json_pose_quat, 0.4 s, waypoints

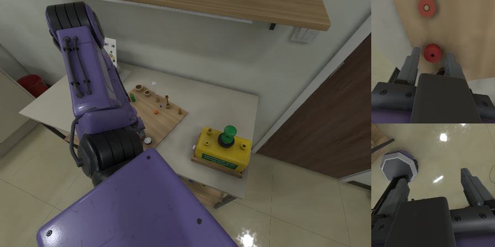R 416 -569 465, 0 0 -100, 0 -100 0, 94. L 174 514 38, 0 -1 -100, 98 -20 0, 47. Base. Head 48 56. Camera 98 53 746, 37 42 -83, 74 -67 0
{"right": {"position": [0.416, -0.569, 0.465], "rotation": [0.000, 1.000, 0.000, 0.000], "gripper": 0.094}, "left": {"position": [0.174, 0.514, 0.038], "rotation": [0.002, 0.773, 0.634, -0.002], "gripper": 0.047}, "base": [0.000, 0.000, 0.000], "head": [0.839, 0.977]}

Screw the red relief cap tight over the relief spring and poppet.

{"left": {"position": [0.174, 0.514, 0.029], "rotation": [0.002, 0.773, 0.634, -0.001]}}
